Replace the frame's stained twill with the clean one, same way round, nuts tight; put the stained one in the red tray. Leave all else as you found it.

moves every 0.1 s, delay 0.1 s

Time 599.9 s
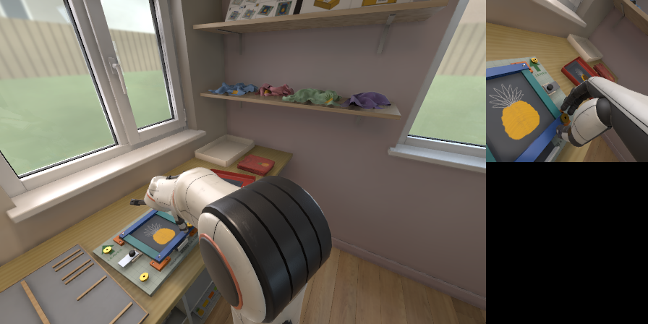C529 R444643386501600499506501600037t521537677i533595678m508595678r486557594l470555585e504535280

R502499500500479502500
R502499500500479502500
R502498500501482501500
R501499501501484501500
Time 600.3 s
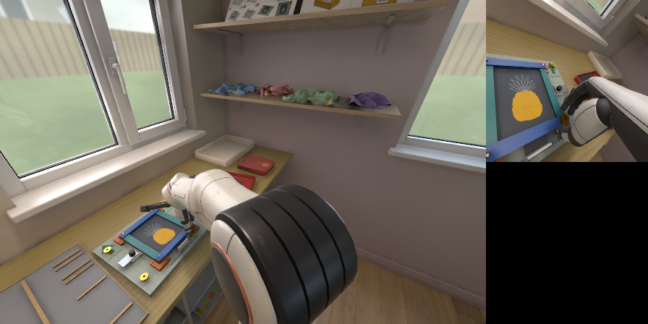C529 R444643386501600499470501595037t521537677i533595678m508595678r486557594l470555585e507535276

R501499501500484501500
R501500501499484501500
R501499500500484501500
R501499500500485501500
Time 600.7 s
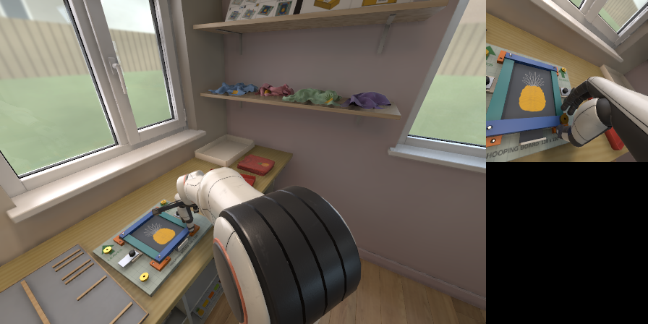C529 R444643386501600500450501587037t521537677i533595678m508595678r486557594l470555585e507535277

R501499500500484500500
R501500500499482500500
R501500500499480501500
R501500500499479501500
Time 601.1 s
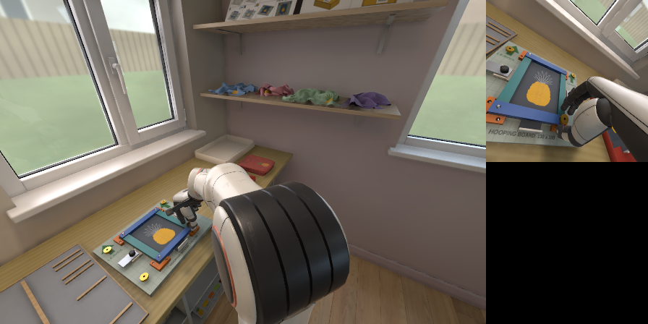C529 R444643386501600500430501571037t521537677i533595678m508595678r486557594l470555585e506535280

R501500501500479501500
R500500500500477501500
R500500500499471500500
R501500500499465500500
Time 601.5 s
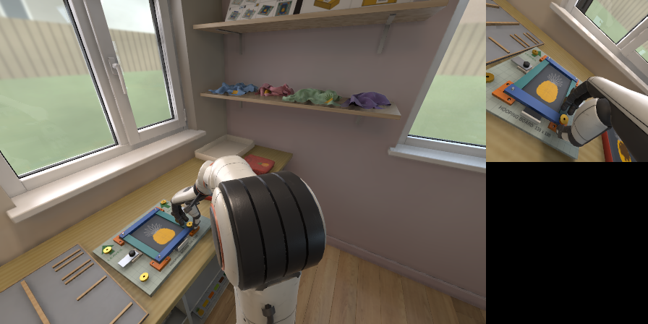C529 R444643386500600501410500544037t521537677i533595678m508595678r486557594l470555585e504536286

R501500500499461500500
R501500500499455500500
R501501500498450500500
R501501500498448499500
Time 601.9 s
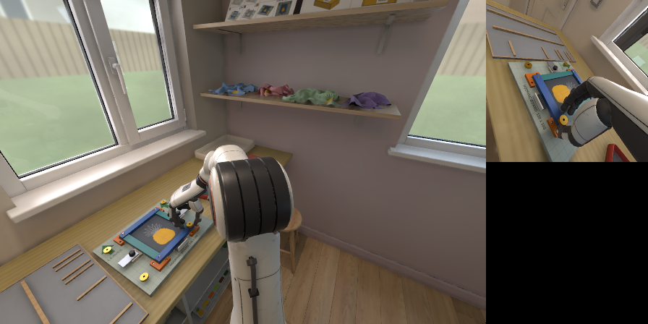C529 R444643386500600502401500485037t521537677i533595678m508595678r486557594l470555585e500540303

R501501500498452499500
R500501500498470499500
R501501500
hold
